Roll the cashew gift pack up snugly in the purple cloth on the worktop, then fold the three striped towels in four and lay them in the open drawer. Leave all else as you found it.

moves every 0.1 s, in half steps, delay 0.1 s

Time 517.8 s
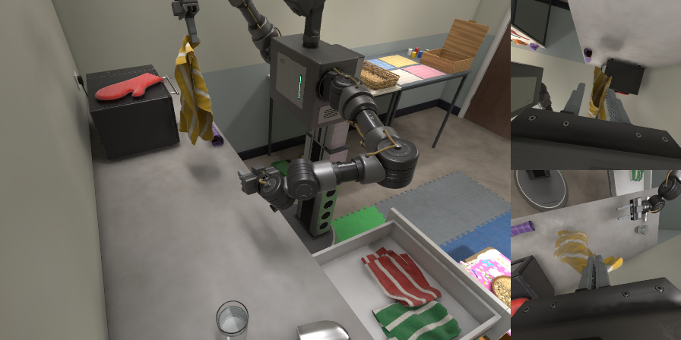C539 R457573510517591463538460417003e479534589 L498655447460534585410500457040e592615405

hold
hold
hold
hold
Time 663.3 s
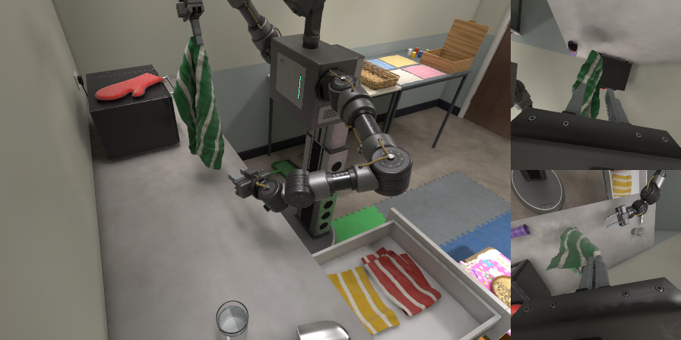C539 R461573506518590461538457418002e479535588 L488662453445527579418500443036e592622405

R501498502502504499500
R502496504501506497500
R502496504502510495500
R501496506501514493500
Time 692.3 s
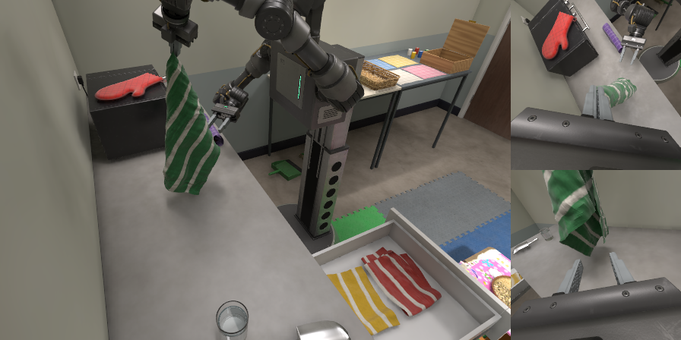C539 R463661521456526414411500546050e465681632 L446573485476583550587542472002e518545479

hold
hold
hold
hold
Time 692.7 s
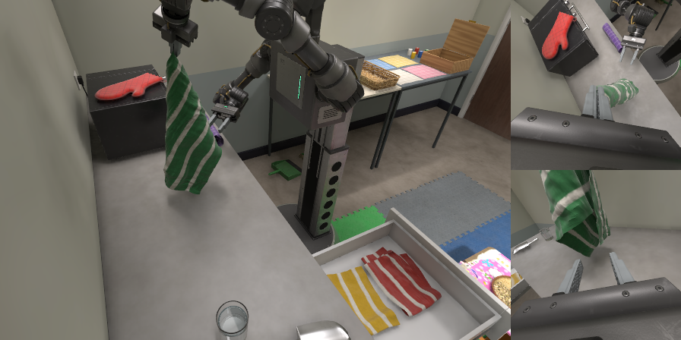C539 R463661521456526414411500546050e465681632 L446573485476583550587542472002e518545479

hold
hold
hold
hold
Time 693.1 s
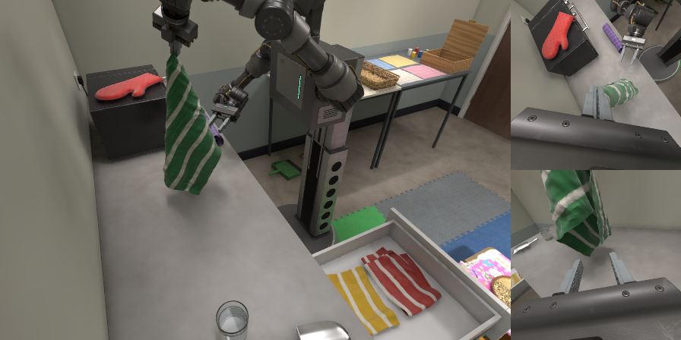C539 R462661521456526414411500546050e465681632 L446573485476583550587542472002e518545479

hold
hold
hold
hold
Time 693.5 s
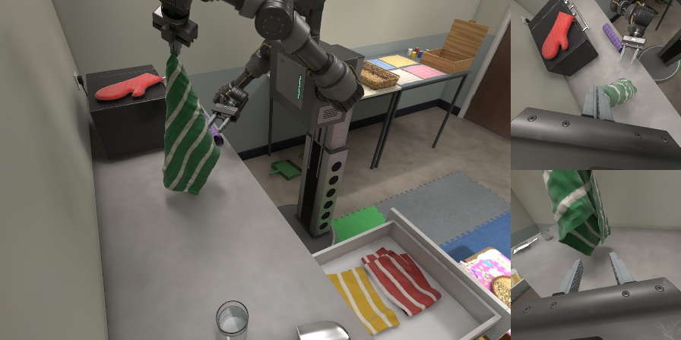C539 R463661521456526414411500546050e465681632 L446573485476583550587542472002e518545479

hold
R497502495500502500492
R492504488
R488506481500504500492
R486506476500506500500
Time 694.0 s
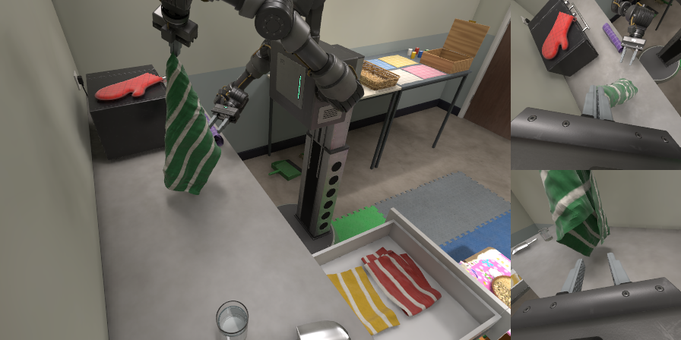C539 R462661520455526414411500546042e466682631 L446573485476583550587542472002e518545479

R482508469500508500500e548544452
R478510464500510500500e555546444
R477512462500512500500e557544439
R477514462500510500500e556538437
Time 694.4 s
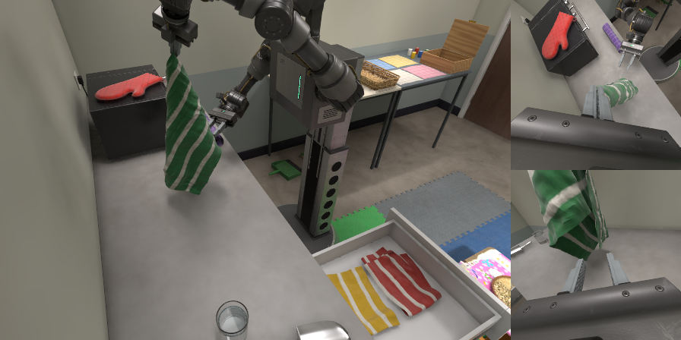C539 R458663514451526417414500551040e473689623 L446573485476583550587542472002e518545479

R475512463501510502500e550530439
R475512463500512500500e542524441
R475510463498510501500e531512445
R474514461500510500500e521506452
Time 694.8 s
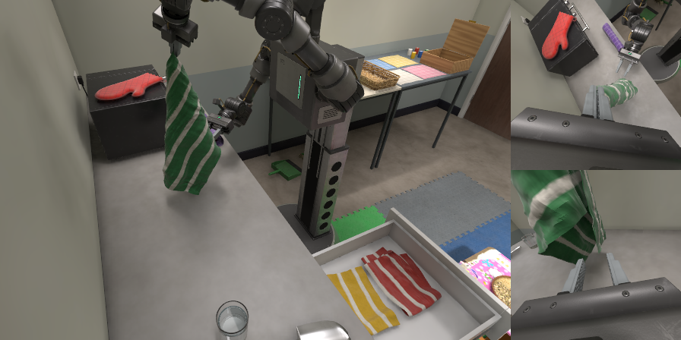C539 R454665506445526421418500557040e482695611 L446573485476583550587542472002e518545479

R472512462500508500500e506498462
R472512465500506500500e497492470 L500500500
R471512468500506500500e491492478
R471512468
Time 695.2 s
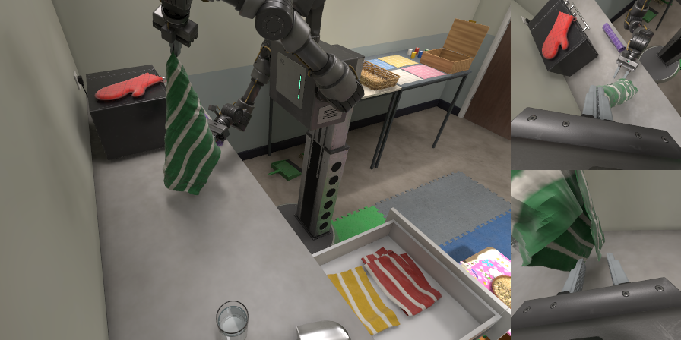C539 R449668500441526423421500561040e484695603 L446573485476583550587542472002e518545479

R476510469500504500500
R479508475500504500500
R484504481
R488504486
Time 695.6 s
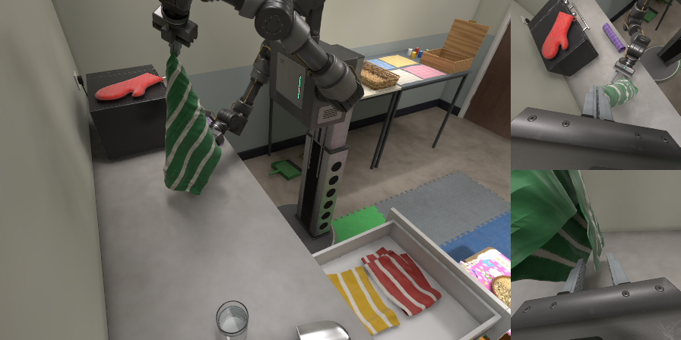C539 R444670493439526425423500563040e482693599 L445573485476583550587542472002e518545479

hold
hold
hold
hold
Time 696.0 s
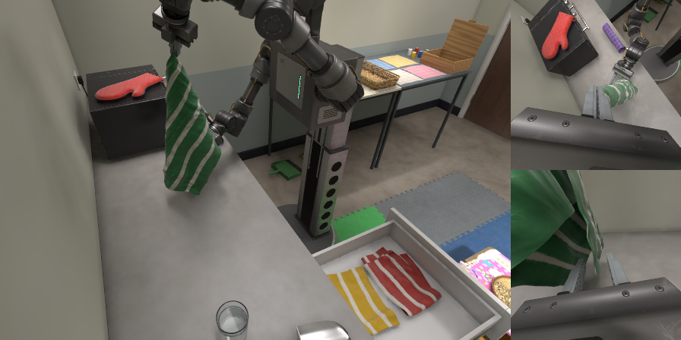C539 R441671491438526426423500564040e482693597 L446573485476583550587542472002e518545479

hold
hold
hold
R500500500500502500492
hold
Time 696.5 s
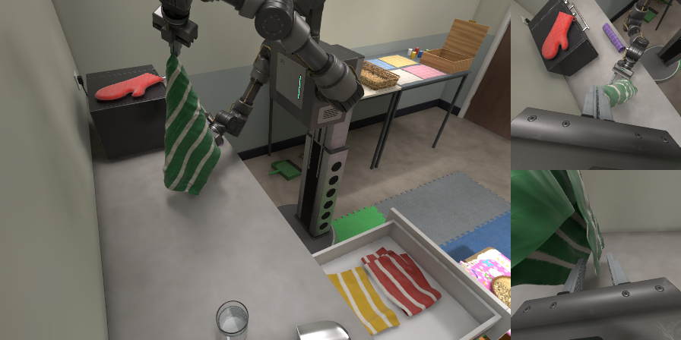C539 R441671491438526426423500564040e482693598 L446573485476583550587542472002e518545479

hold
hold
R500498500500500500492
hold
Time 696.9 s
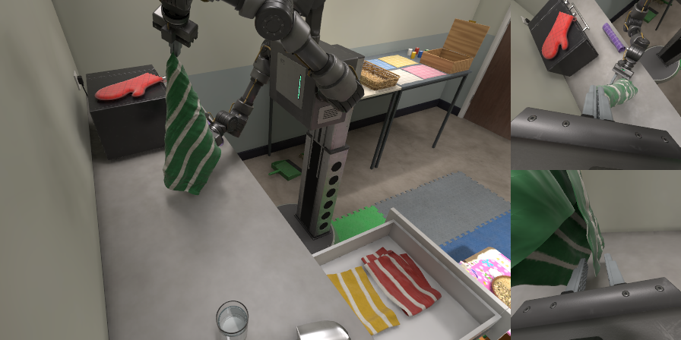C539 R441671491438526426424500565025e482693597 L446573485476583551587542472002e518545479

R500500500500500500492
hold
R500500500500500500494
hold
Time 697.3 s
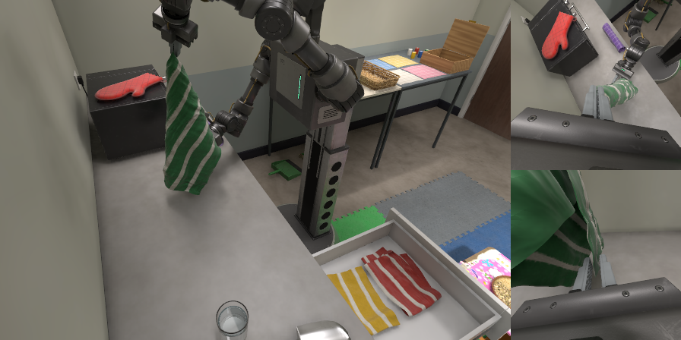C539 R441671491438526426424500565010e482693597 L446573485476583550587542472002e518545479

R501500502500500500497
hold
R500500500500500500497
hold
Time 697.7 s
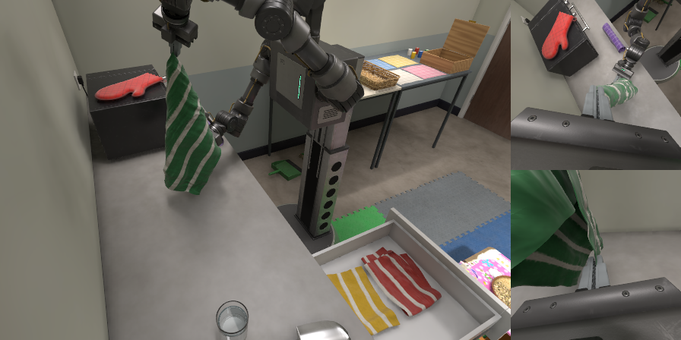C539 R441671491438526426424500565002e482693597 L446573485476583550587542472002e518545479

hold
hold
hold
hold
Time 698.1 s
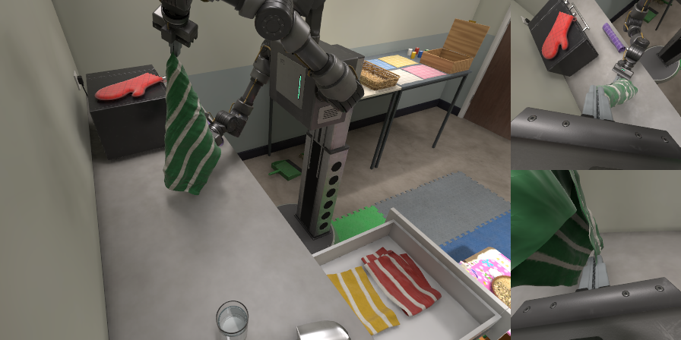C539 R441671491438526426424500565002e482693597 L446573485476583550587542472002e518545479

hold
hold
hold
hold
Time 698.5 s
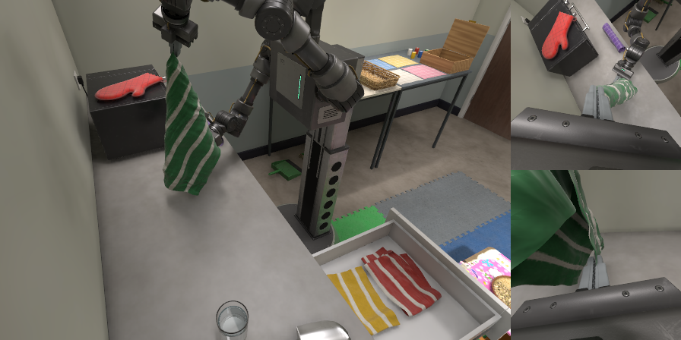C539 R441671491438526426424500565002e482693597 L446573485476583550587542472002e518545479

R502496504500498500500 L504500498498504501500
R504494507502496499500 L507500496497508504500
R506490508505492497500 L510500493496512504500e515490486
R507486510507490496500 L513500491492516506500e523486480
R509482513507486496500 L518502487488522508500e531482476
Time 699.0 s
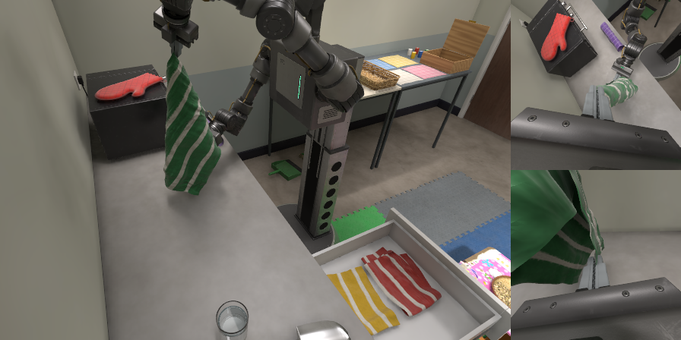C539 R442670492440528425422500563002e481692598 L447573484477583550584543467002e519544478

R512478516508484494500 L520502486487526511500
R512480516508486494500 L518500487487526511500
R510482515509488496500e513502480 L516500488489524510500
R509486513509488496500e507494465 L516500488491522509500
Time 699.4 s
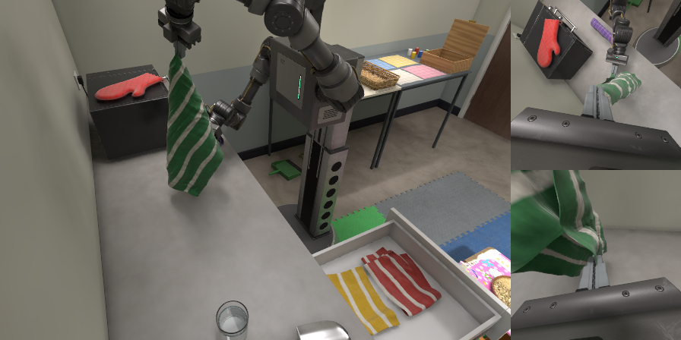C539 R444666495448534422417499555002e480692601 L450574482480586547575545451002e525541474

R509486513509488496500e495484453 L516500488491520509500
R511490513509488496500e475470450 L516502488490520507500
R512488512509486496500e445450456 L516502488488522508500e513492500
R511484513509484496500e394418492 L518502487487526511500
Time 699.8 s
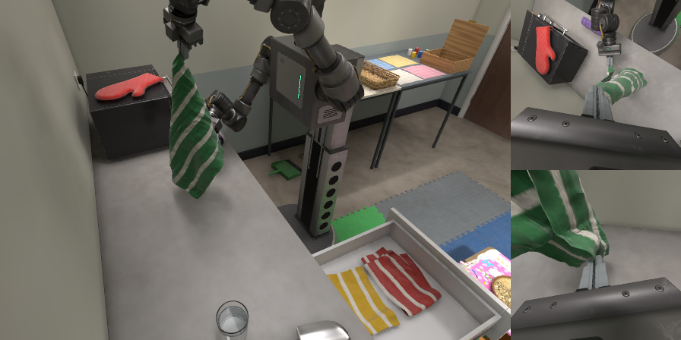C539 R445662498454539420413499549002e479690594 L453574479481588544564545438002e528539471

R509482518513482494500e353384532 L518502487487528511500
R508484521514482493500e357370553 L520502486487528511500
R511482522514482493500e384374550 L522502482487528511500
R513480522514482493500e410380544 L526506480487530511500
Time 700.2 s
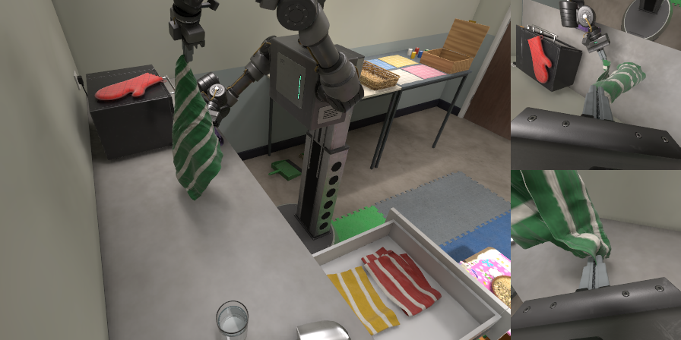C539 R447659501464545418408499540002e456671597 L457575476483590540548543424002e533536470

R514476524517482494500e428386535 L530510479489530510500
R512474525520480495500e441388529 L531514476490530512500
R510474524521480497500e453396523 L532516475492530511500
R508472525519480497500e464402522 L533518472492532511500
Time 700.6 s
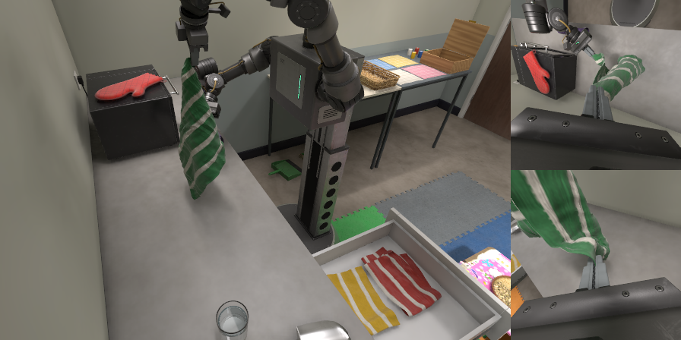C539 R449654506475555420404499529002e441648604 L462576472483592536528540413002e539534466

R509470527519480497500e472406520 L534518474491532509500
R510470529519480497500e478410522 L534518474491532509500
R509470527519480497500e483414520 L533516477492530511500
R509470527519482497500e487414520 L532518475492530511500
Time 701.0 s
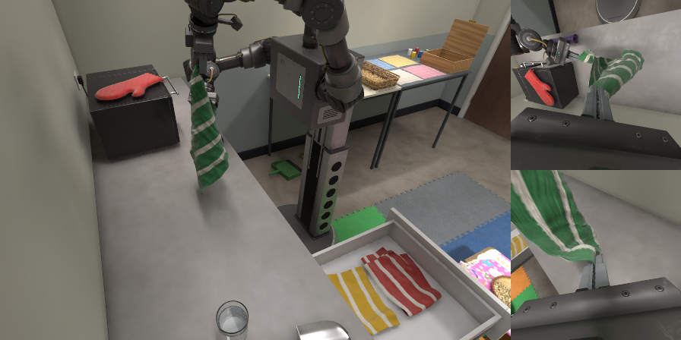C539 R451648511486566426401497516002e435630609 L469580467485593535505536407002e547533460

R511470526519482497500e491416518 L534518474492532511500e528502475
R508468525521480497500e495420516 L533518472492532511500e524504477
R508470525521480497500e498424514 L532520475493530508500e522506478
R507468528519482497500e502422513 L531520476493530508500e524504477
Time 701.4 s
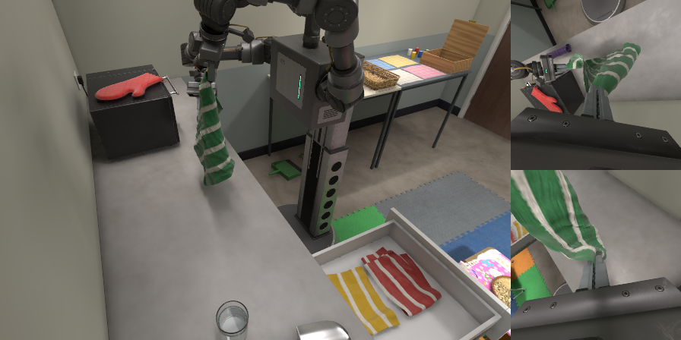C539 R453643516496575434400498503002e433613612 L475584462485593533483530406002e553534454

R511470526517482498500e505424511 L531522478491532509500e523506475
R509468522518484500500e509424505 L531526478490532507500e522510478
R510466520519484502500e513422498 L532532480490532507500e519510475
R509468518518484505500e515422495 L531538480491532504500e518514473
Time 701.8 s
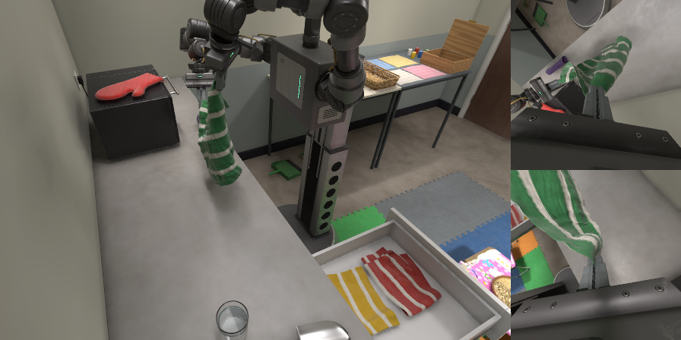C539 R454636521505583444400499491002e434598614 L481588457486594531461523411002e558535449

R510468515518484505500e519422493 L531538480491532504500e515516472
R508468516518486505500e522422491 L529540481489532505500e514518471
R509468518518486505500e526424489 L529540481489532505500e514520471
R509466518518486505500e529424490 L529540481488532504500e515518472
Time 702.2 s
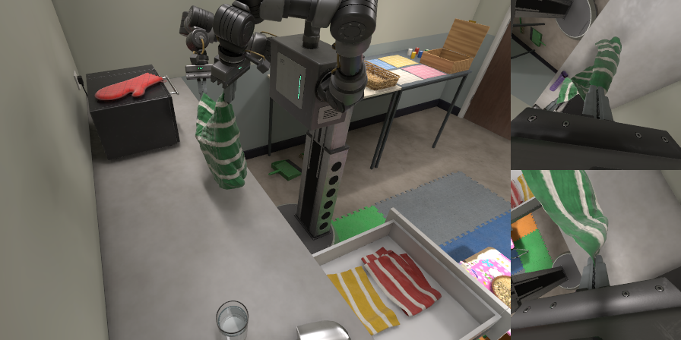C539 R456631524507588454402498481002e437582613 L486595454489595528444517419002e561538443

R509466518518486505500e532426489 L531538480490532503500
R509466518518484505500e536426487 L530538483491532504500
R509466518518484505500e539428485 L530540483489532505500e522520471
R509466518518486505500e543430483 L531540480489532505500e521524470
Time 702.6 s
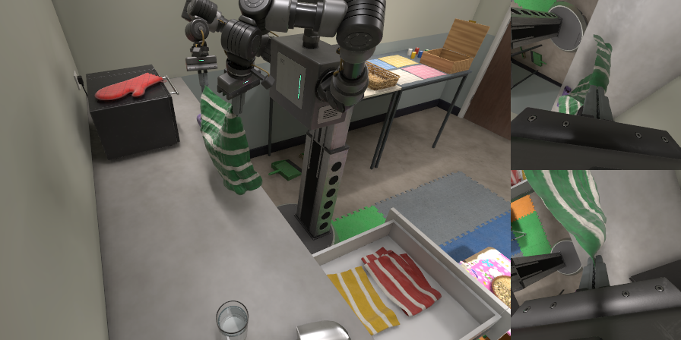C539 R458623528509594467405498470002e443568611 L493604449492597523425509434002e565541438

R508468516518486505500e545436482 L529538481491530504500
R506472513516488505500e540446482 L525532483493526504500
R504478512513490505500e533458486 L518526487493522504500
R503484510508492503500e527466491 L512518492495516503500
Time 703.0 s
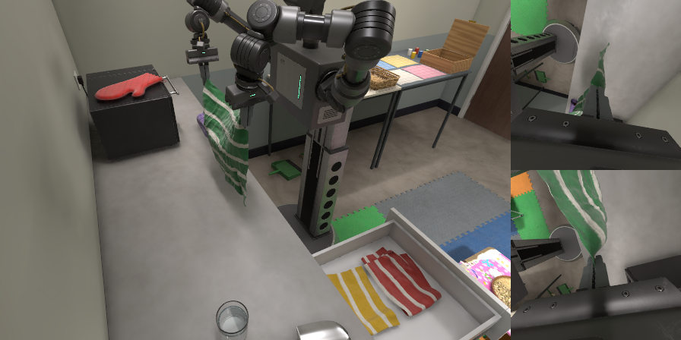C539 R459617531508598480408499461002e452555608 L498612446493598518413503451002e569545433

R502490508505496502500e521476497 L507512496496510502500
R500494504503498501500
hold
hold
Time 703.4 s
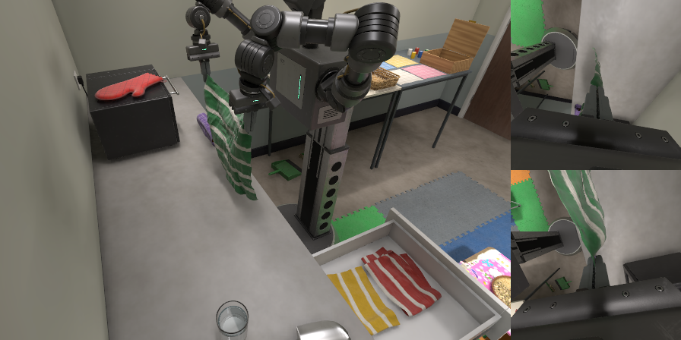C539 R460615533507599484409500458002e456550607 L500615445493598516409500458002e571546432

hold
hold
hold
hold
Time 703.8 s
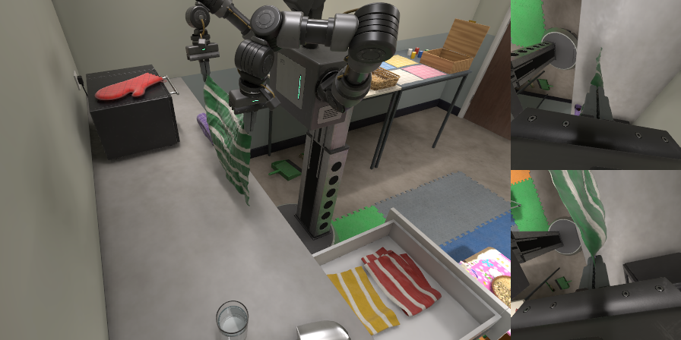C539 R460614533507599484409500458002e456550607 L500615444493598516409500458002e571546432

hold
hold
hold
hold
